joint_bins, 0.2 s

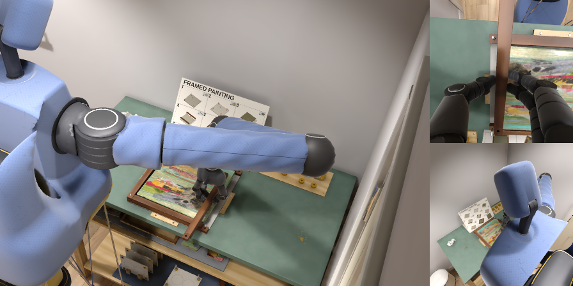R joints 86 68 -121 129 -64 -22 57, 462 -392 102, 0 0 -100, 0 100 0, 18, tips 0 -20 176, 15 20 178, -15 20 177. Torso joints 928. Base. Camera -646 -861 1571, 66 28 -70, 43 -90 5

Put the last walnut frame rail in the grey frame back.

128 128 129 126 128 129 127 5 128 128 128 128 128 128 128 128 128 128 128 128 128
